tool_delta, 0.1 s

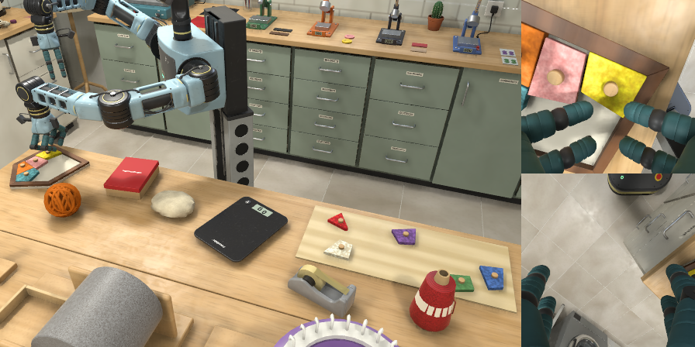R -735 634 1537, 0 100 0, 45 0 -90, 112, tips 19 -66 131, 19 66 131, -19 66 131, -19 -66 131. L -692 815 1272, 5 100 -1, 20 0 98, 24, tips 18 20 109, 19 -20 109, -19 -18 108, -19 18 109. Base. Camera 851, 0 58 81, 100 0 0

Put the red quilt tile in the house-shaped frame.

R500500500500500500500i500500500 L444486479498500477498t500499500i500501500m500499500r500501501
